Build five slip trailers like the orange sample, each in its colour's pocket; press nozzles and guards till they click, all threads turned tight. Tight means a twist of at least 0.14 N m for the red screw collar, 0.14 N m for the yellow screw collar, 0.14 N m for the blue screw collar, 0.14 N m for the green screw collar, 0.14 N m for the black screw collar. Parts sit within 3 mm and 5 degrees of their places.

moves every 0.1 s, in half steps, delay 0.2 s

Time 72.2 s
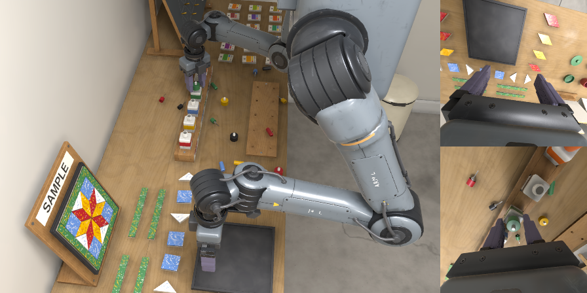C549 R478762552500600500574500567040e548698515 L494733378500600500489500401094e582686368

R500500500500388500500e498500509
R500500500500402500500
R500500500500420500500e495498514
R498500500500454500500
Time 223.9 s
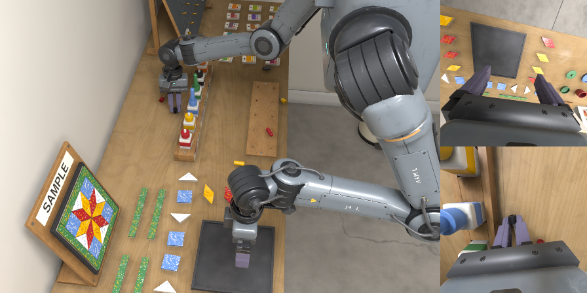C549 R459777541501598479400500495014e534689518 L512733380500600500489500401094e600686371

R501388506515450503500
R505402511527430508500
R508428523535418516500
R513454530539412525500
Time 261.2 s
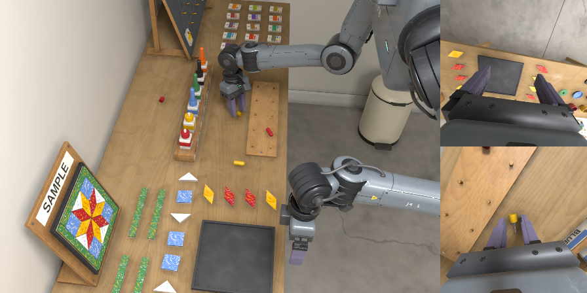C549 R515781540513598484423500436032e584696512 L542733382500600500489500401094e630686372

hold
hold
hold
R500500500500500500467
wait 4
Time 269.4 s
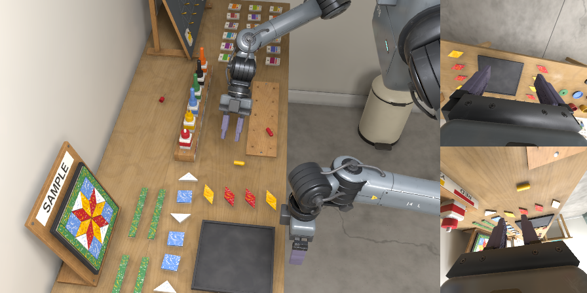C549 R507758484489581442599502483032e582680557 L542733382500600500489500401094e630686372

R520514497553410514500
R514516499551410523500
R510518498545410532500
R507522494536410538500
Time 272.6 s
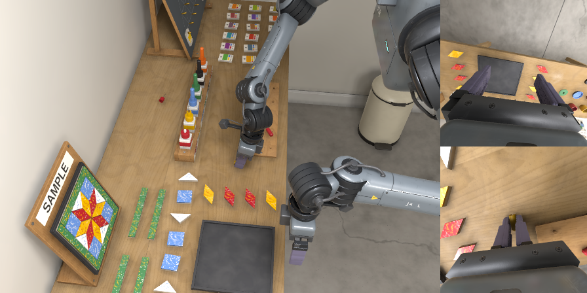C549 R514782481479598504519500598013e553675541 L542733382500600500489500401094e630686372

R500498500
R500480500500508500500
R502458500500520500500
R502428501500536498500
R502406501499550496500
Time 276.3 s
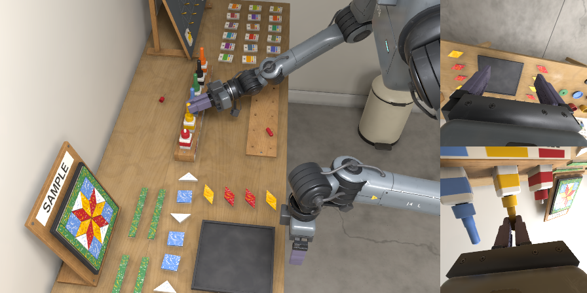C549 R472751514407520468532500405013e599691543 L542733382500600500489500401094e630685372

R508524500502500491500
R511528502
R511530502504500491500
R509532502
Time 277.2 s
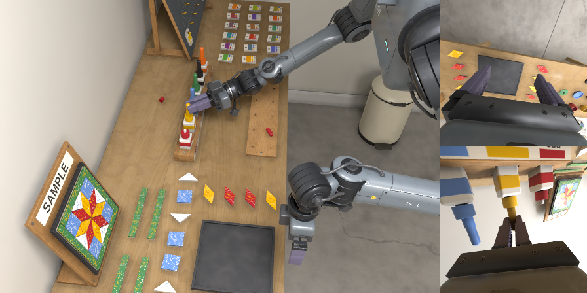C549 R472751514408521467533500406013e599691543 L542733382500600500489500401094e630685372

R502496500500500500500
R500494500
hold
hold
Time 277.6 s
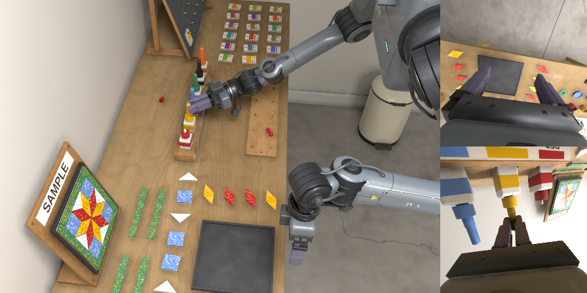C549 R473751514408521468533500406013e599691543 L542733382500600500489500401094e630686372

hold
R500504500500500500520
R500506500
hold
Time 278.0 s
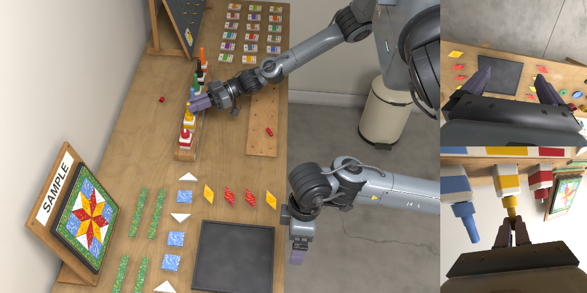C549 R473750514408521468533500405013e600691543 L542733382500600500489500401094e630685372

R502498500
R508484500500494500500
R517468502501486498500
R526450504505474488500
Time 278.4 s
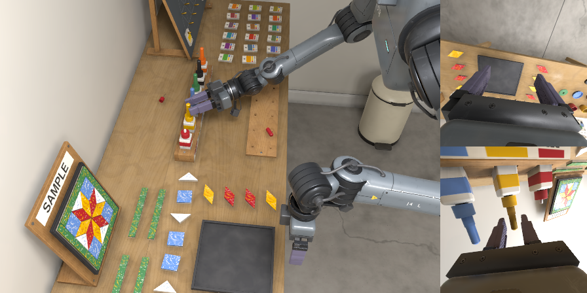C549 R473750514408521467533500406033e599691543 L542733382500600500489500401094e630685372

R535440500513460476500
R541462492526454456500
R548494486540456443500
R554510487549458441500
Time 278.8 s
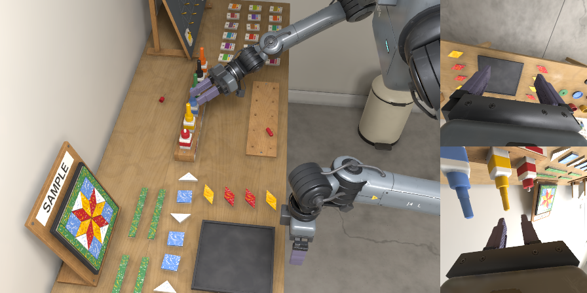C549 R480740514421536449554500416033e602683558 L542733382500600500489500401094e630685372

R558516492555458445500
R549512498548456459500
R539506499537458473500
R524502498521466487500
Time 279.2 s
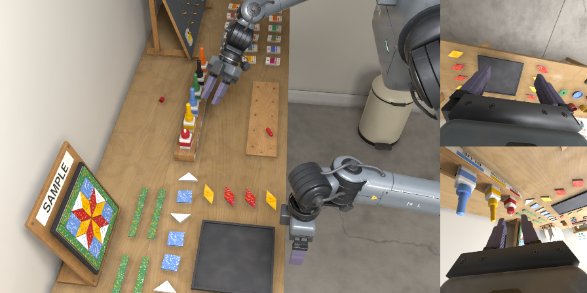C549 R491741511462579453578501438033e588670571 L542733382500600500489500401094e630685372

R508500498507476494500
R502502500500486498500
hold
hold
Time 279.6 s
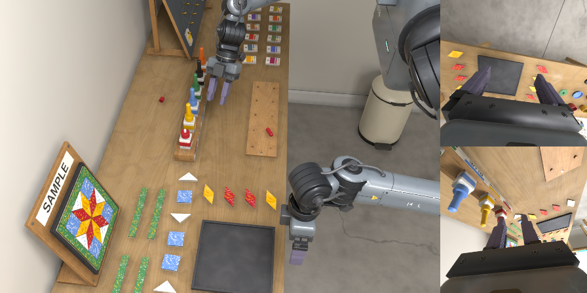C549 R495742511479588457590500457033e577667570 L542733382500600500489500401094e630685372

hold
B501500500
B508501500
B520502500
B534504500
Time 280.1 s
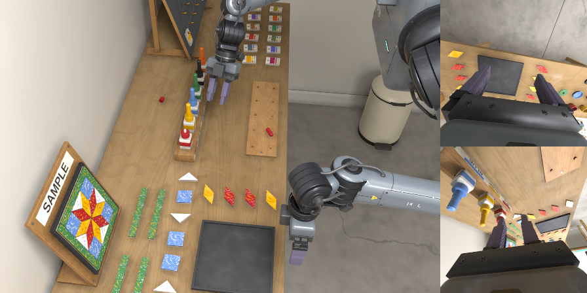C549 R495742511480588456591500458033e576667570 L542733382500600500489500401094e630685372

B546505501
B554505501
B557506500
B557506500
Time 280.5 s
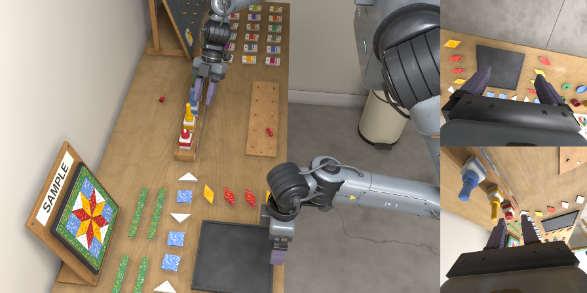C549 R482742511480588456591500458033e562667570 L528733382500600500489500401094e616685373

B553505501
B545504501
B534504500
B521503500
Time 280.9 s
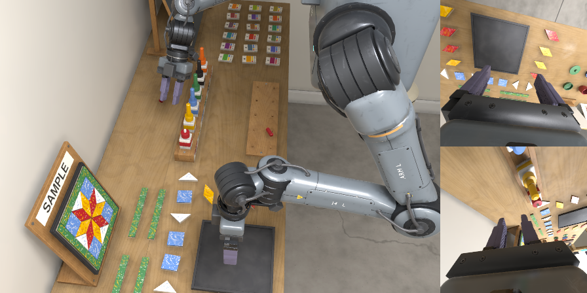C549 R456742511480588456591500458033e536667570 L503733382500600500489500401094e591685373

hold
hold
hold
hold
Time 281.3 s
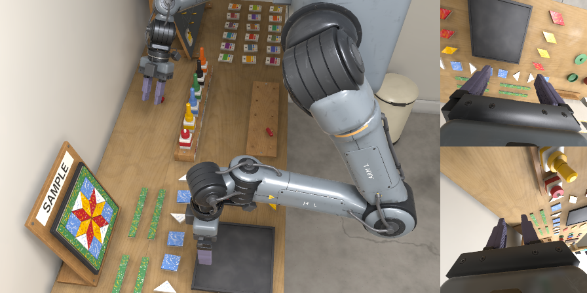C549 R445742511480588456591500458033e526667570 L492733382500600500489500401094e580685373

hold
hold
R500500500500502500500
R498500500500516500500
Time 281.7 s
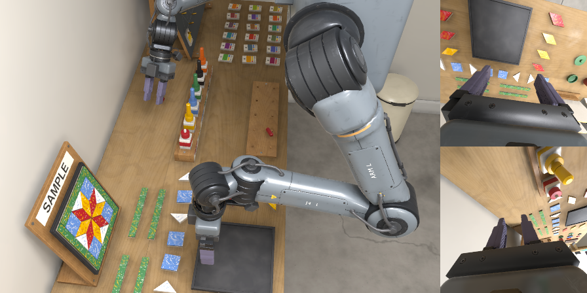C549 R446742511480588456591500458033e526667570 L493733382500600500489500401094e581685373

R497500505500536500500
R495502522500564500500
R492504543500588500500
R492512568500598500500
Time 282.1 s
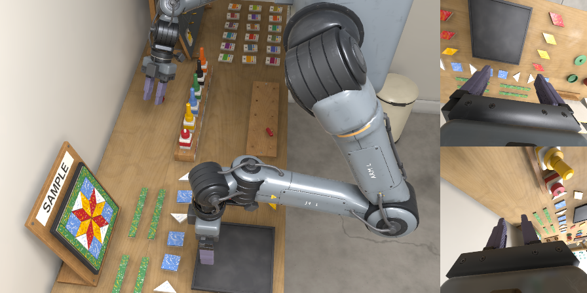C549 R446742511474588459584500446033e529668571 L493733382500600500489500401094e581685373

R492522593500600500500
R493536609500600502500
R497546616500600500500
R503556615498598490500
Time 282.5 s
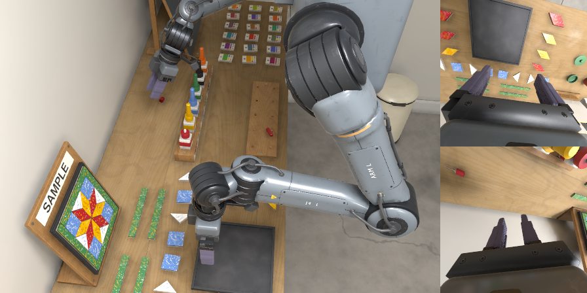C549 R444745526454588487528500404033e542671572 L493733382500600500489500401094e581685373

R505560606493596479500
R507560587482592467500
R511558563470586460500
R512552532460578462500
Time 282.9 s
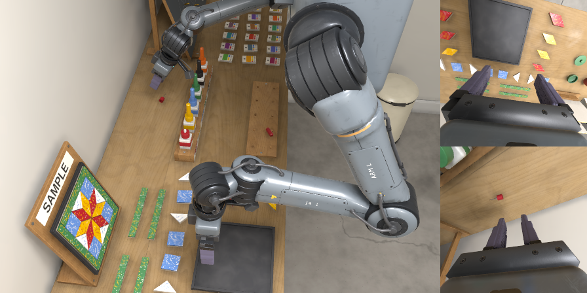C549 R444757551464592518454499411033e544679563 L493733382500600500489500401094e581685373

R510546508456574470500
R506542492454578478500
R500536484456584488500
R499528486472580496500
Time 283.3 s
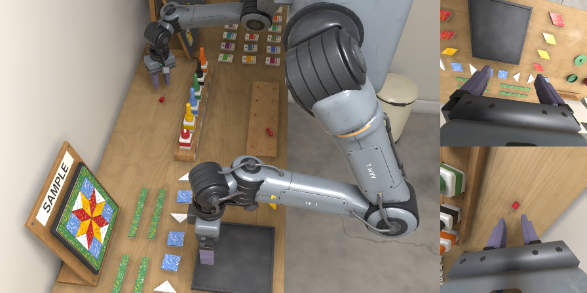C549 R446768561498600502410499457033e524684547 L493733382500600500489500401094e581685373

R497518495487570499500e511512487
R498510499496550501500e518514489
R497502503500530502500
R498500500502514500500
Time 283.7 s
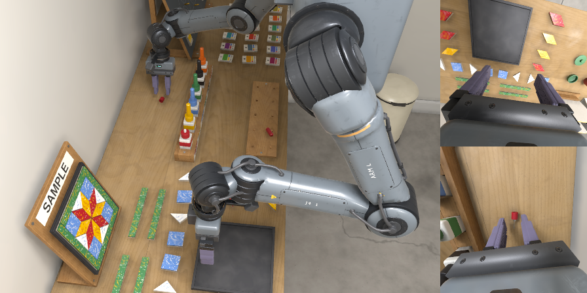C549 R446775558497598479401500516033e518683543 L493733382500600500489500401094e581686373

R500500500502504500500
hold
R500500502500500500500
hold
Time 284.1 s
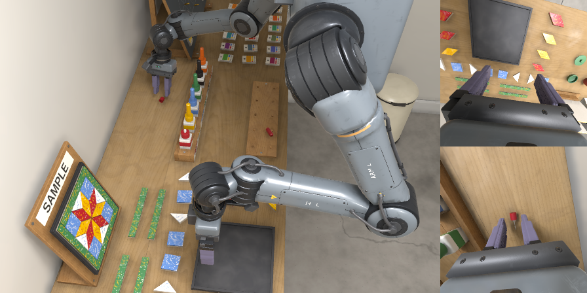C549 R446775559494598480405500531033e520685541 L493733382500600500489500401094e581685373

R500500500
R500512500
R501524498
R501526498
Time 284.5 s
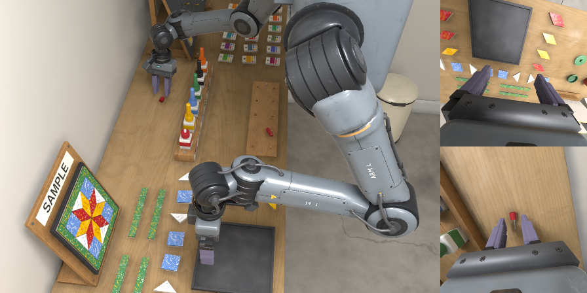C549 R446775559494598480405500531033e520685541 L493733382500600500489500401094e581685373

R502524500500502500500
R500518500
R500512500
hold
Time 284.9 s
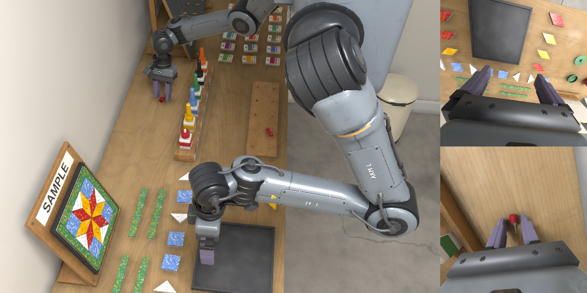C549 R446781559494598480405500531033e519684542 L493733382500600500489500401094e581685373

hold
hold
R500500500500500500467
hold
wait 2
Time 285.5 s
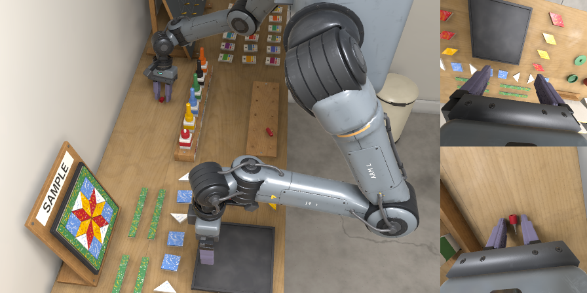C549 R446782559494598480405500531033e518684542 L493733382500600500489500401094e581685373

hold
hold
R500498500
R500482500
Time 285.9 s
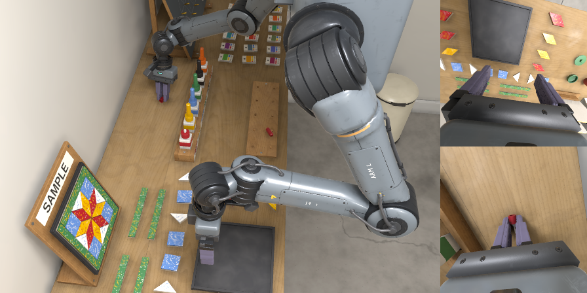C549 R446782559493598480405500531015e518684542 L493733382500600500489500401094e581685373

R500462498500498500500
R500432498498492500500
R500404500500482500500
R503396503508456498500
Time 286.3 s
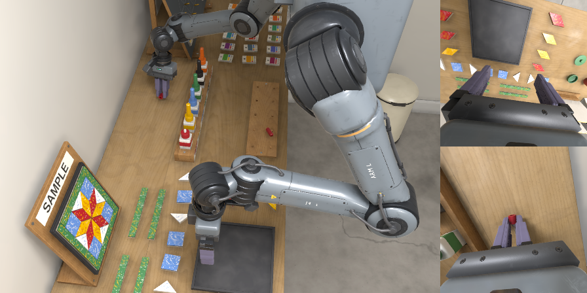C549 R446776558494598480405500530015e520685541 L493733382500600500489500401094e581685373

R504404501514428497500e458488479
R505424497520412499500e463500449
R509446486526408504500e489520422
R518462471527406510500e530536421
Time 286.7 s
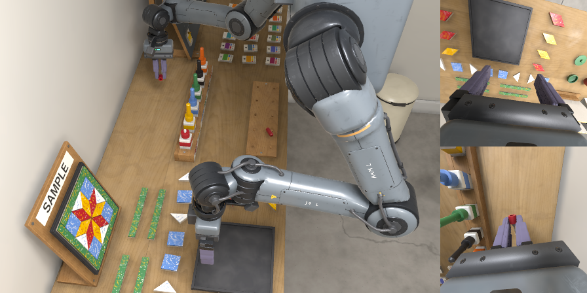C549 R447754559500599487401499490015e517685537 L493733382500600500489500401094e581685373

R521472460528404516500e573542445
R522478447528406524500e616540497
R522486437524410529500e653528554
R522492429516416533500e663498605
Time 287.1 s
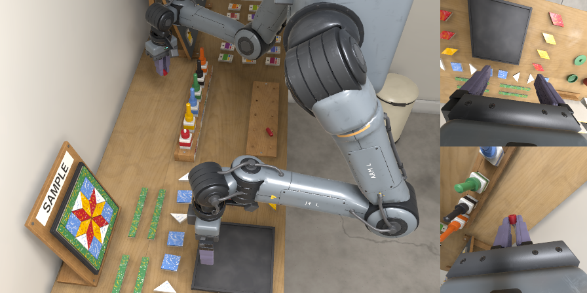C549 R450745552491599507432500427015e524692522 L493733382500600500489500401094e581685373

R523496418509422537500e653464632
R527500409504426540500e637442623
R532498402500430543500e619436593
R538496392493438549500e607444552
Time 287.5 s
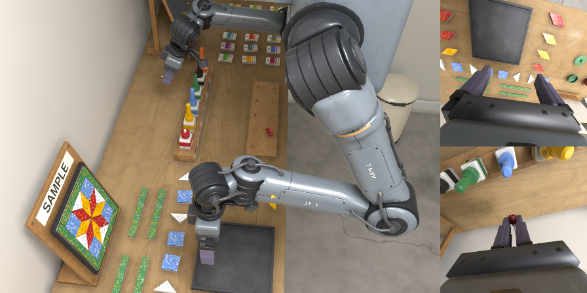C549 R456744536462592505487500401014e556692542 L493733382500600500489500401094e581685373

R540492385488448554500
R542490385486468561500
R540490392483486564500
R531498416481496564500
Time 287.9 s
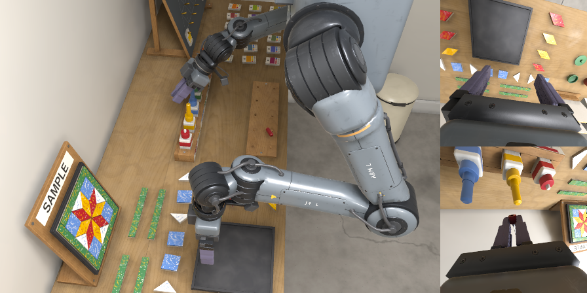C549 R464742512433571478530499405014e580680554 L493733382500600500489500401094e581685373

R521508443480500562500
R511526471485500549500
R506546490491500529500
R500544500495500514500
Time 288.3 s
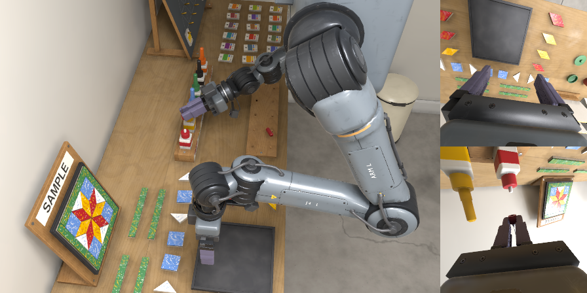C549 R470743495410530468533499406014e594681541 L493733382500600500489500401094e581685373

R498532500
R500518500
hold
hold
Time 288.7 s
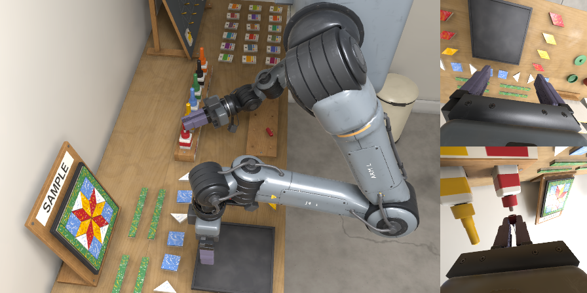C549 R470751495408520467533500406014e590685535 L493733382500600500489500401094e581685373

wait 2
R500502498
R498506499502500500500
R498508499
R498510500
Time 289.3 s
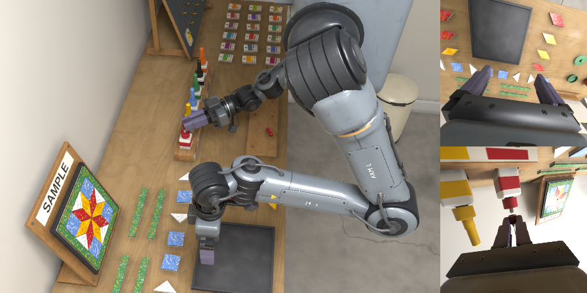C549 R470752495408521467533500406014e590685535 L493733382500600500489500401094e581685373

R500510500
R500508500
R500508500500500500500
hold
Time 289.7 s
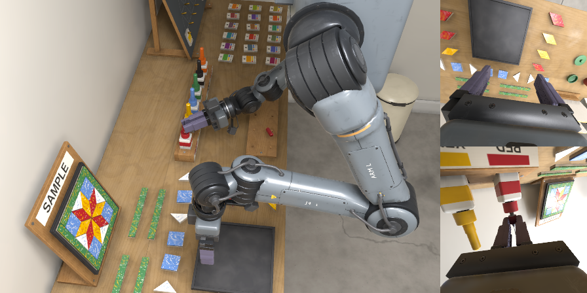C549 R470753495408521468533500406014e589686535 L493733382500600500489500401094e581685373

hold
R502510500
R502516500501500498500
R502522501503500495500
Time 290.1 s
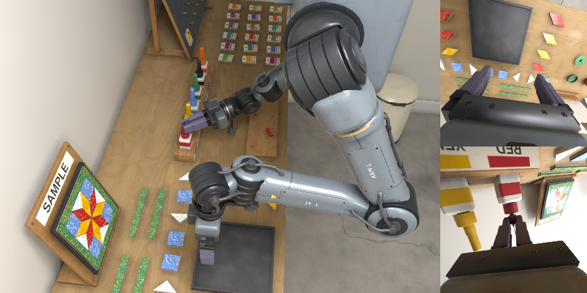C549 R470754495408520467533500406014e588686534 L493733382500600500489500401094e581685373

R504524501502500491500
R504524501
R507526502502500491500
R507528502504502491500
